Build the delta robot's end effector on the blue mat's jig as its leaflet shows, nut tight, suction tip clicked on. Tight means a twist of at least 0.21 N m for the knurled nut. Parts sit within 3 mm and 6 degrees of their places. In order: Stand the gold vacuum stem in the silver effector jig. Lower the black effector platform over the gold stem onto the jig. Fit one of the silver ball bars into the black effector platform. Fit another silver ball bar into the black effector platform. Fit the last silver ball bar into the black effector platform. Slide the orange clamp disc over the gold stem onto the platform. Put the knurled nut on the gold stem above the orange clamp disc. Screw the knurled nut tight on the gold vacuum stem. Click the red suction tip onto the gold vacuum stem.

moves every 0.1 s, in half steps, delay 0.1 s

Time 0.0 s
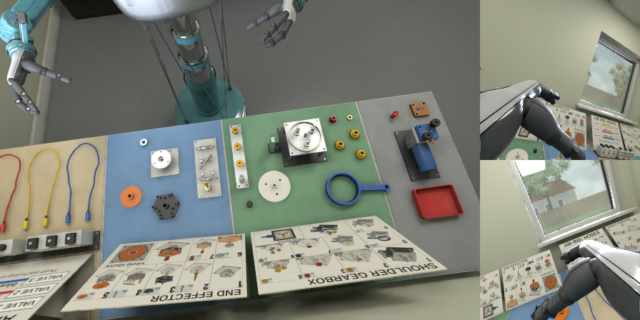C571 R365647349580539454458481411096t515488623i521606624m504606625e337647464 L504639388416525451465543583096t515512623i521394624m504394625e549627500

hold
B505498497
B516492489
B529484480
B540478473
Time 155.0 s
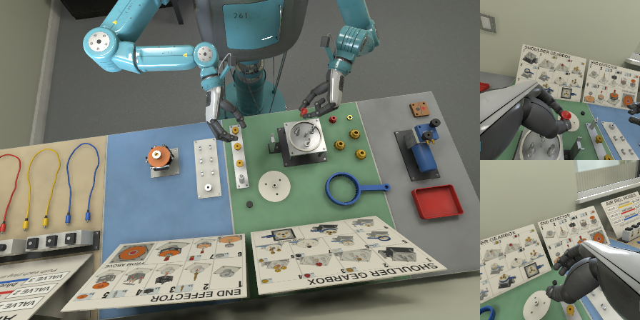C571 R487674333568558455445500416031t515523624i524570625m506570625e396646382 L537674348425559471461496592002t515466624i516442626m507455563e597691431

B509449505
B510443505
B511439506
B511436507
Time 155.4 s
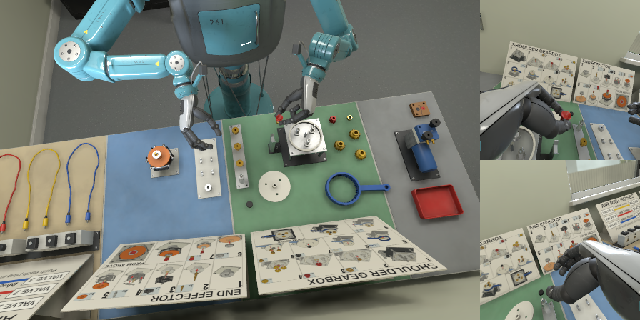C571 R468674326569558456447500415031t515523624i524570625m506570625e377646374 L518674342425559470460496592002t515466624i516442626m507455563e576691427

B511436507
B510439506
B510444506
B509450505
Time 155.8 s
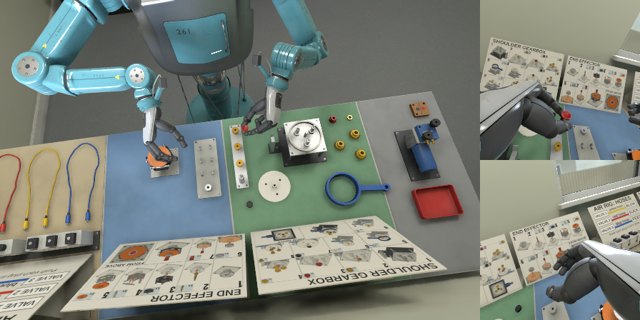C571 R443674317570557458448500414031t515523624i524570625m506570625e351646363 L493674334426559468458496591002t515466624i516442626m507455563e550691420

B507458504
B505468503
B504479503
B502490502
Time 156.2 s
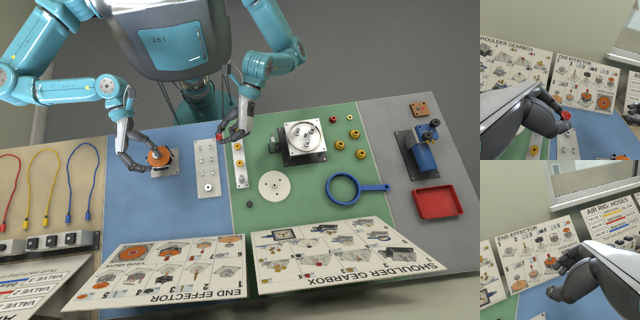C571 R427674310571557459450500414031t515523624i524570625m506570625e334646355 L476674328426559467457496590002t515466624i516442626m507455563e532691415

hold
hold
hold
hold
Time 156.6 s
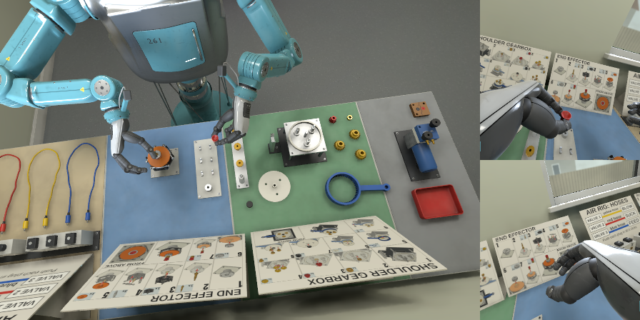C571 R426674310571557459450500413031t515523624i524570625m506570625e332646354 L475674327426559467457496590002t515466624i516442626m507455563e530691414

hold
hold
L484506500
L463512500
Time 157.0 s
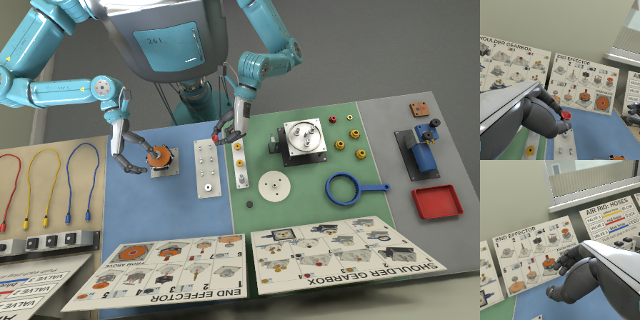C571 R425674310571557459450500413031t515523624i524570625m506570625e332646354 L475674327426559467457496590002t515466624i516442626m507455563e530691414

L440520500
L423524501
L407530503
L399534501
